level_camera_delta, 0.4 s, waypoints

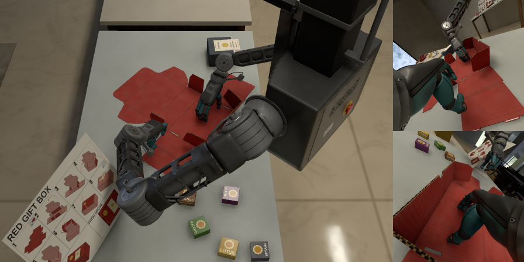R 72 1399 1259, 3 100 -4, -64 -2 -77, 77, tips 14 -1 124, 21 91 125, 4 91 124, -12 91 122. L -130 1335 1059, 12 97 21, -49 24 -84, 25, tips 16 -19 106, 16 -75 108, 6 -43 74, -10 -40 66. Base. Camera 1416, 1 77 64, 100 -1 0

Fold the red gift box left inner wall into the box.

R505517494500500496501t502507501i500500500m498514503r500500500 L507534426499512499499t500500500i500500500m500500501r500500501 B500500500
